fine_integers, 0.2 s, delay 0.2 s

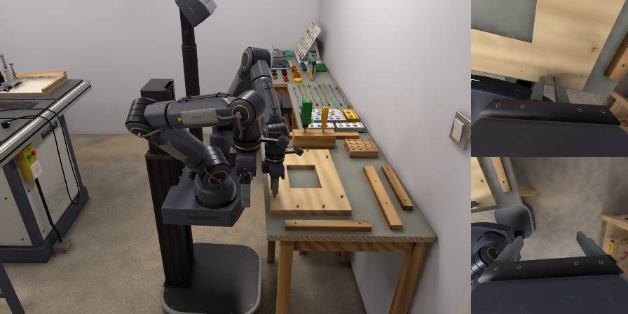R 205 -484 272, 0 0 -100, 0 -100 0, 110. L 280 -161 53, 2 -1 -100, 20 -98 1, 20. Base. Camera 260 -1264 810, -9 86 -49, 100 10 -2
20470,-48403,27194,31416,-8,-13,11000,27958,-16053,5277,31175,3083,230,1995,0,0,0

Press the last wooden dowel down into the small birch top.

20422,-48400,27208,31424,-6,-21,11000,27830,-15886,2658,31282,3092,116,2026,0,0,0
